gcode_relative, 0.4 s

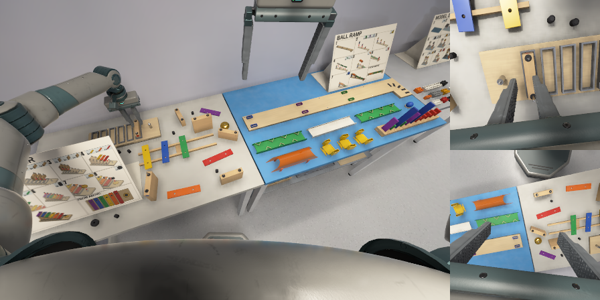R 511 -106 1268, 0 0 -100, 0 100 0, 128. L 692 454 853, 0 0 -100, -35 94 0, 30. Base. Head 1 58. Camera 125 4 1540, 52 1 -85, 2 -100 0

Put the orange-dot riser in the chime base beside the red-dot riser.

T2 G91 G1 X42.4 Y-95.2 Z5.6 A-0.1 B-0.1 C5.1 S43.9
